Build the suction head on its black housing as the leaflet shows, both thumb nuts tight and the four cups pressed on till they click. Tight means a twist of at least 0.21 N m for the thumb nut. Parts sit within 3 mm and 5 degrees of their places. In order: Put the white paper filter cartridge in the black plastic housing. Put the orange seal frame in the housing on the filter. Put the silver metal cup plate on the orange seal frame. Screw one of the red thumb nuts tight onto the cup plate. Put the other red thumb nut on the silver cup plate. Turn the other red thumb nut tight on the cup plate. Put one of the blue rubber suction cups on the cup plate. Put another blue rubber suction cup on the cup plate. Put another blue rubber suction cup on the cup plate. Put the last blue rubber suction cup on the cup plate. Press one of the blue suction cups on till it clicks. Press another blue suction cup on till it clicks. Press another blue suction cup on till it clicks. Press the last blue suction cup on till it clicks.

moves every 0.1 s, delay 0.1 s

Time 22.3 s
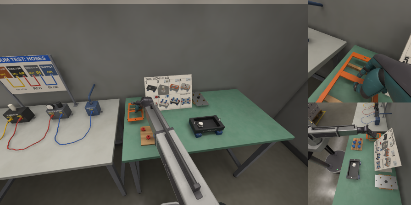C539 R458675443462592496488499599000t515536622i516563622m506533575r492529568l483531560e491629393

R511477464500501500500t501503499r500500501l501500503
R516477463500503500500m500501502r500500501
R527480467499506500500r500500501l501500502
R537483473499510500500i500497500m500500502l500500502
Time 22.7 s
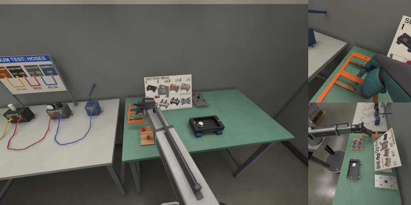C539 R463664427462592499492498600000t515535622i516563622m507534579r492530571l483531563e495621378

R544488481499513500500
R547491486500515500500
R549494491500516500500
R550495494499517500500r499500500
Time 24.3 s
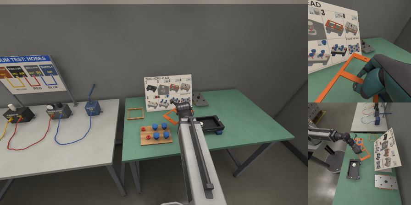C539 R545656415475592531577500564000t515536622i516563622m507534580r491530572l482531565e537614354

R550499494500518500500
R549499493500517499500
R549500491500516499500
R548500489499516499500
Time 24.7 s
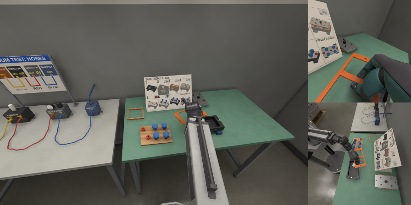C539 R566656412483592536590500543000t515536622i516563622m507534580r491530572l482531565e547614354

R546500488499516499500
R543500488500515499500
R539502489500513499500
R534503490499511500500
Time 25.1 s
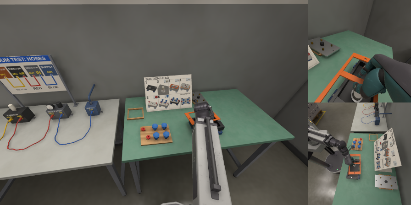C539 R583656407490592538597500525000t515536622i516563622m507534580r491530572l482531565e556613353

R523507493499508500500
R513510497500504499500
R506507500500502499500
hold
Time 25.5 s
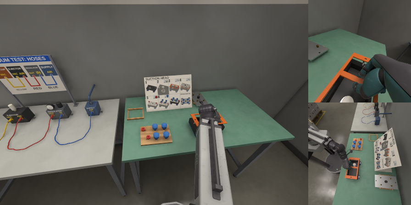C539 R594659403495592539599500514000t515536622i516563622m507534580r491530572l482531565e562615352

hold
hold
hold
Rt499503499l501500501
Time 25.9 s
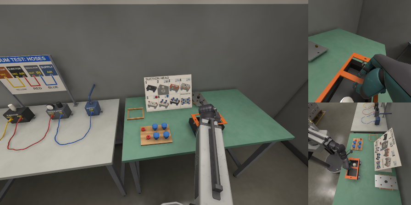C539 R594659403495592539599500513000t515536622i516563622m507534580r491530572l482531565e562616353

R499501501
hold
hold
hold
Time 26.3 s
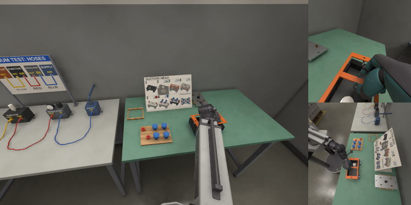C539 R594659403495592539599500513000t514535622i516563622m507534580r491530572l482531565e562616353

hold
hold
hold
hold
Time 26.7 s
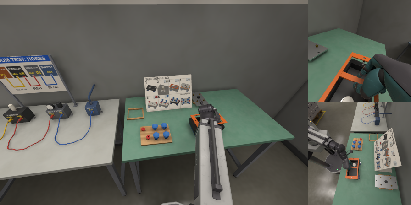C539 R594659403495592539599500513000t514535622i516563622m507534580r491530572l482531565e562616353

Rt501504499
R500500501500501501500
R500501501500503502500
R500502502500504502500
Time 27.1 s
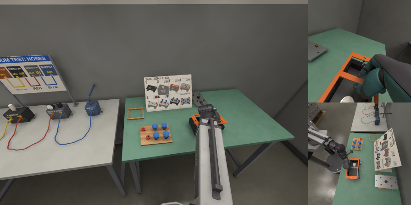C539 R594659403495592539599500512000t514536622i516563622m507534580r491530572l482531565e562616353

R500503502
R500503501
R500504500
R500504500
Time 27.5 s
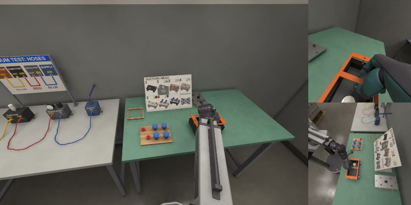C539 R594660404495592539600502509000t514536622i516563622m507534580r491530572l482531565e562616354

R500504501
R500503501
hold
hold
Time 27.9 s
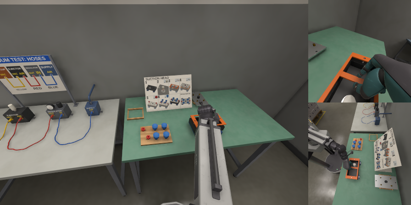C539 R594662404495592539600502509000t514536622i516563622m507534580r491530572l482531565e562618354

R500504501
R500509501
R500511501
R500511500
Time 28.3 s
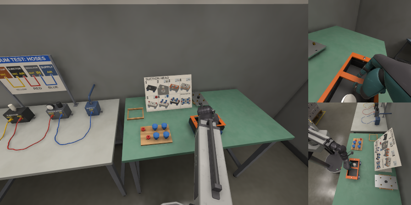C539 R594663404495592539600502509000t514536622i516563622m507534580r491530572l482531565e562619354

R500510500
R501507501t502504499
R501504501
hold
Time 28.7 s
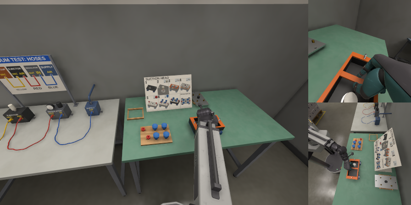C539 R594667404495592539600502509000t515536622i516563622m507534580r491530572l482531565e562623354

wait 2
Rt500502500i500499500r500500499l500500501
Rt499500500i500499500r500500499l499500500
Rt500499500i500501500r499500500l501500500
Rr500500501l501500500
Rt501499500i500501500r500500501
Rt500498500i499502500r500500499
Rt500495500i499505501r500500499
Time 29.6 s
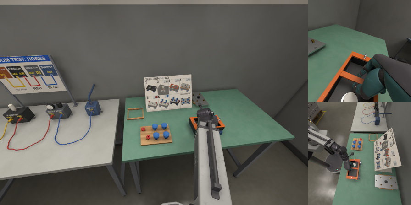C539 R594668404495592539600502509000t515534623i516565623m507534580r491530573l482531565e562623354

Rt500494499i500504500m500501503r500501502l500501502
Ri500502500r500501503l500501504
Ri500499500m500501503r500501503
Rm500501503r500501502l500501504
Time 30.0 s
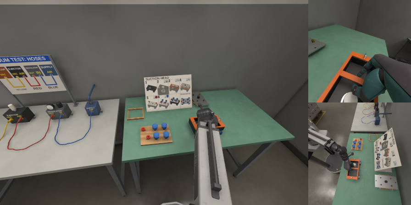C539 R594668404495592539600502509008t515528622i515568623m507535583r491531576l482531567e562623354

Rm500501503r500500502
R500498501m500501503r500500501
R500495501
R500490501
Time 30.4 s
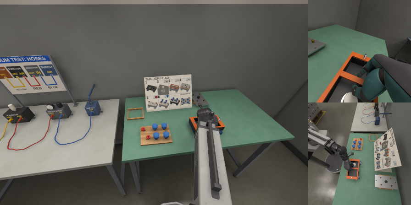C539 R594667404495592539600502509009t515528622i515567623m507536586r491531578l482532570e562623354

R500485501
R500483501
R500485501
R500489501
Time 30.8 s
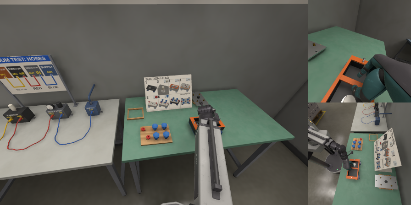C539 R594661404495592539600502509009t515528622i515567623m507536587r491531578l482532570e562618354

R500495501
hold
hold
R500495501
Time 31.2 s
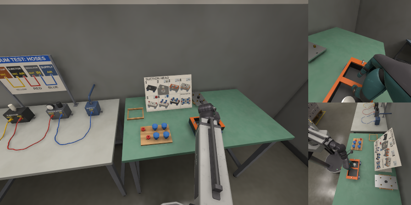C539 R594659404495592539600502509009t515528622i515567623m507536587r491531578l482532570e562616354

R500489501
R500487500
R500489501
R500493501
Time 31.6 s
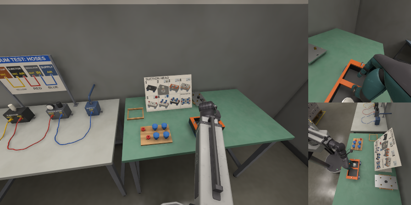C539 R594655404495592539600502509009t515528622i515567623m507536587r491531578l482532570e562613354

hold
hold
hold
B500497500
B501488500
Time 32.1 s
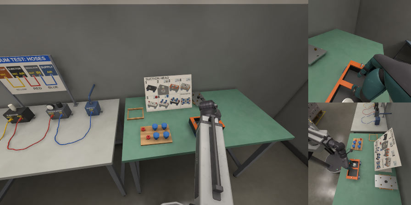C539 R594653404495592539600502509009t515528622i515567623m507536587r491531578l482532570e562611354

B501475500
B502462500
B503452500
B503444500
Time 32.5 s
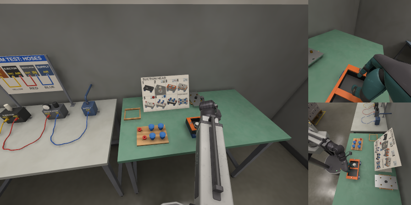C540 R600653402495592539600501510009t515528622i515567623m507536587r491531578l482532570e572611353

B503439501
B503437501
B504438500
B503441500
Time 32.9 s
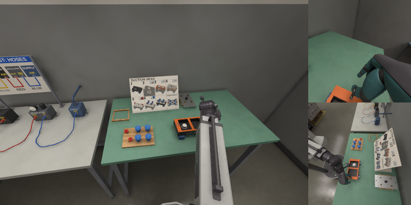C539 R603653403494592539599502511009t515528622i515567623m507536587r491531578l482532570e572611353

B503448500
B502458500
B502470501
B501483501
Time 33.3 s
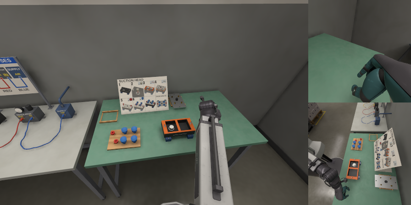C540 R600657403494592539600502509009t515528622i515567623m507536587r491531578l482532570e568615353

hold
hold
hold
hold
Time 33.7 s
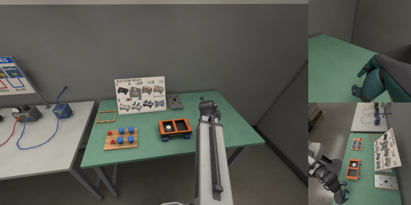C539 R597657402495592539600502510009t515528622i515567623m507536587r491531578l482532570e565615352

hold
Rt499496501i500506500m499502504
Rt499485503i502518500m498514520
Rt500472502i505527498m498536532
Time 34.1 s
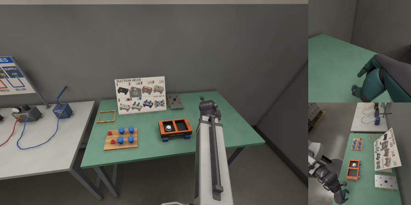C539 R597657402495592539600502510010t515527622i515569623m506536588r491531578l482532570e566615352

Rt501471499i508527496m500556529
Rt500477497i506519496m502548515
Ri504510497m502533503
Rm501516499
